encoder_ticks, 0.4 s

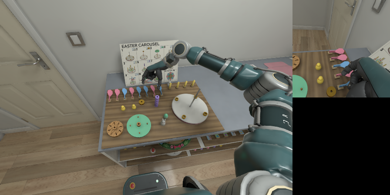R joints 81 52 -81 91 114 -61 -14, 540 -103 201, -30 21 -93, 60 80 -1, 53, tips 15 0 125, 15 93 125, 6 44 74, -10 40 67, -22 39 60. Torso joints 754. Base. Camera 128 -16 619, 61 -9 -79, -15 -99 0
2971,2636,1123,3089,3340,1351,1888,53,15,0,125,15,93,125,6,44,74,-10,40,67,-22,39,60,754,0,0,2048

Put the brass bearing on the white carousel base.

2890,2356,1104,2695,3414,1120,1369,42,14,7,125,15,85,125,6,44,75,-10,40,66,-21,39,60,754,0,0,2048
